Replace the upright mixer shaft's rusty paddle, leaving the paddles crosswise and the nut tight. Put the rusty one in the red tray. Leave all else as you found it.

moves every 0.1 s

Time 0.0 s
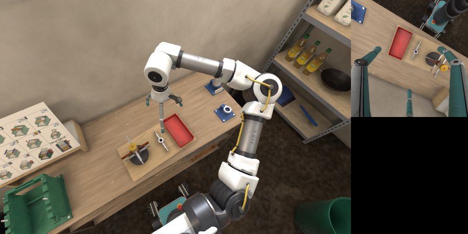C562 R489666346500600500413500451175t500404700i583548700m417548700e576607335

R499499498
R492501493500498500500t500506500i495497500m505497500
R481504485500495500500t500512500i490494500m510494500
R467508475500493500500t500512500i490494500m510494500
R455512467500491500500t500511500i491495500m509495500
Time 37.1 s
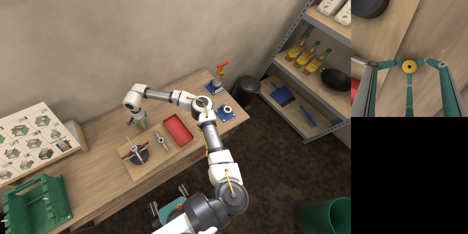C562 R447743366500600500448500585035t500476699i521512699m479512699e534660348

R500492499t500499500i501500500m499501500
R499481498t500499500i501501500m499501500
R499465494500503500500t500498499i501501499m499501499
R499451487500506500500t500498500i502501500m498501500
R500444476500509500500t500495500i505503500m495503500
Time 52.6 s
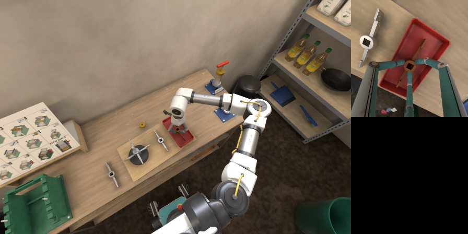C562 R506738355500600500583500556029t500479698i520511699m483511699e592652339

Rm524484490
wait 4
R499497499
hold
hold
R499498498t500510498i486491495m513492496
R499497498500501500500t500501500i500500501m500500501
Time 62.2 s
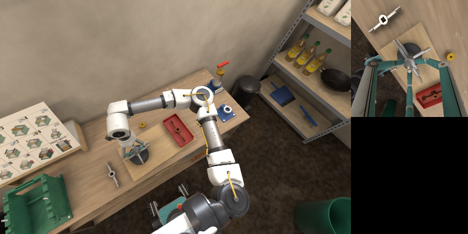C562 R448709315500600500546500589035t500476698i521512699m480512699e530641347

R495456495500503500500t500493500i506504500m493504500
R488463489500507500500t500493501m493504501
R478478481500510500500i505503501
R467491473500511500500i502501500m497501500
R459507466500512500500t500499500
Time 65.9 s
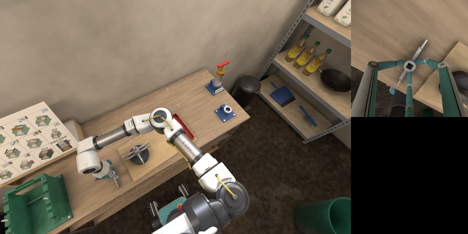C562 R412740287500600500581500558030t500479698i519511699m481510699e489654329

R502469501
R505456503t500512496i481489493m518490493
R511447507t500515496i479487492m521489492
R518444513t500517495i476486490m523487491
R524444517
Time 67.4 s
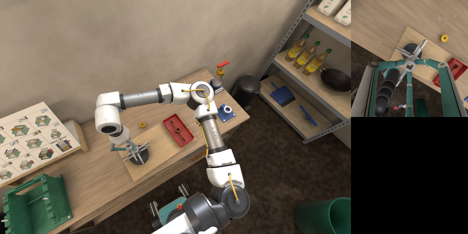C562 R446692313500600500582500557030t500479698i519511699m482510699e527630345

R511497507
hold
hold
hold
R500507499500499500500
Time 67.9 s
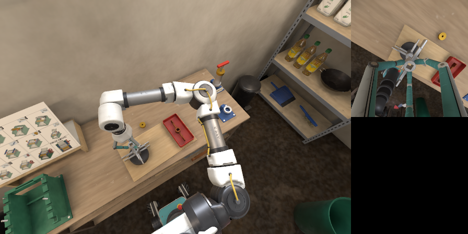C562 R448692315500600500582500557030t500479698i519511699m482510699e530630345

R500516499
R500524499e503512503
R500526498e503512503
R500525498i477485490m524489490
R500524498
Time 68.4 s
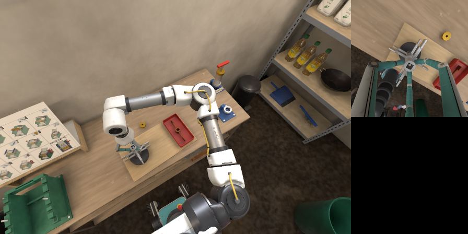C562 R448702315500600500582500557030t500479698i519511698m482511698e530634346

R499520499
R500515498
R500508498i475486490m522488491
hold
hold
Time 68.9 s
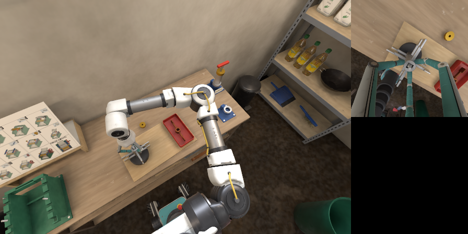C562 R448707315500600500582500557029t500479698i519511698m482511698e530637347

R500498499
hold
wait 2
R500500499500499500500t500514496i479488492m519490493
Rt500506499i491495498m508496498
R500494498t500499500i501500500m500501500
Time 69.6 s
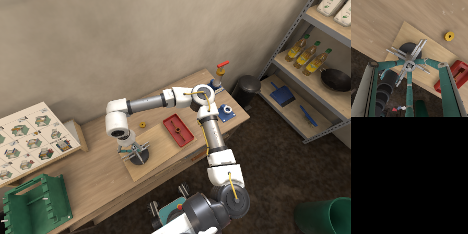C562 R448707315500600499581500558031t500478698i520511699m482511699e530638347

R500486499t500499500m499501500
R499473501500496500500t500499500i501501500m499501500
R499464504501490500500t500498500i501501500m498501500
R499467513501485500500t500495500i504503500m495503500
R499478523500481500500t500493500i506504500m493504500
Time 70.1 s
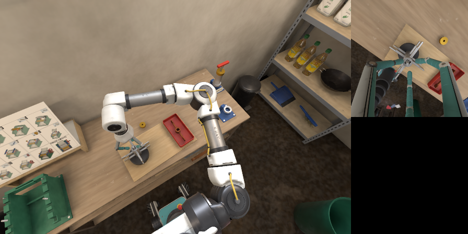C562 R448697318500600500574500567041t500473698i523513699m477514699e531633347

R500496535500480500500t500494501i506503501m494503501
R500511545500479500500
R500524550500479500500t500498501
R499532551500479500500m499500500
R500538549500479500500
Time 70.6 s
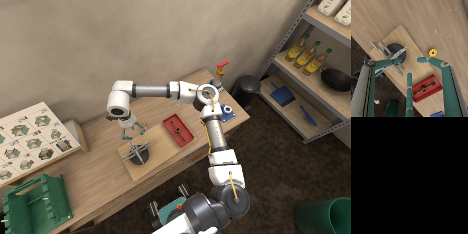C562 R447702335500600499553501585051t500468699i528516700m473516700e535638348

R500541548501479500500
R500542546501478500500i500501500
R500542545501478501500
R500543544501478501500
R500541541501479501500
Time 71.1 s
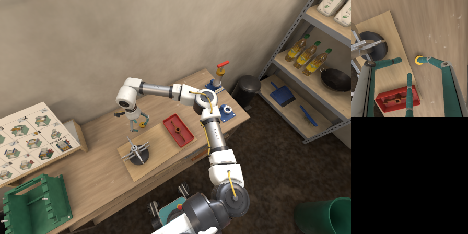C562 R447722357500600499521501598052t500468699i528516700m472516700e536648349

R500536534501479500500
R500527526501480500500
R500516515501485500500
R500507506
hold
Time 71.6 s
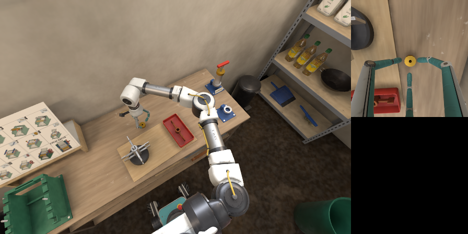C562 R447731365500600499500501600052t500468699i528516700m472516700e534654348

hold
hold
R500506500500493500500
R500513500500487500500
R501521500500485500500
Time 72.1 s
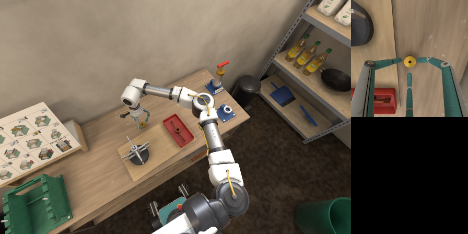C562 R447734366500600499491501600052t500468699i528516700m472516700e534655348

R500523500501488500500
R500522499
R500517499t500503500i497498500m503498500
R500510499t500508500i492495500m507496500
R500505499t500512500i489493500m511494500
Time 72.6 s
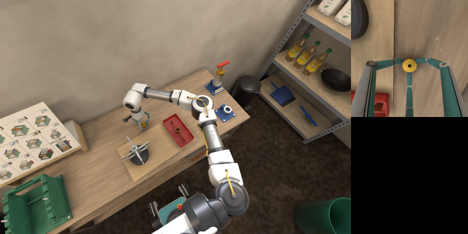C562 R447742366500600500483500598040t500473700i523514700m477513700e534659348

Rt500512500i489493500m511494500
Rt500503499i494496498m504498499
Rt500510495i484490493m514492494
Rt500518493i475485489m523486490
Rt500518494i477487491m521488491
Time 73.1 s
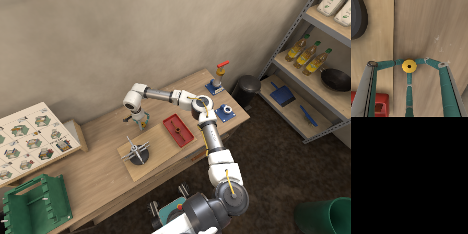C562 R447742366500600500483500598035t500475699i521512699m479511699e534659348

Rt500514496i482490494m517491494
R500493498500498500500
R500482498500496500500i482489494e501490501
R500468495500492500500e502483501
R500457489500486500500i481488493m518490494e503478501
R499451481500481500500
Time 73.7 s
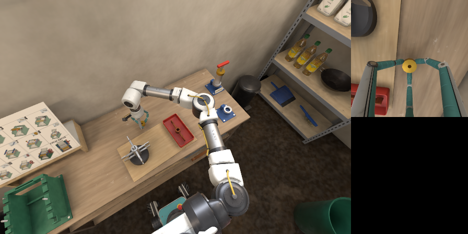C562 R448734365500600500475500597035t500476698i521512700m479512699e535654348

R499451474500478500500t500516495i478487491m521488492
R499453468499477500500t500519495i475485490m523487491
R500456464499476500500t500520494i474485489m525486490
R500459460500476500500
R500460458500476500500
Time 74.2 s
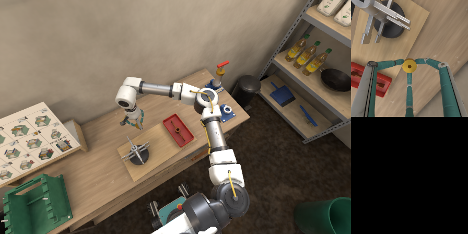C562 R447716352499600500444500583035t500476698i521512699m480512699e536645349

R500463456500477499500
R499465454500477499500
R499467453500477499500
R499468452500477500500
R500470451499477500500
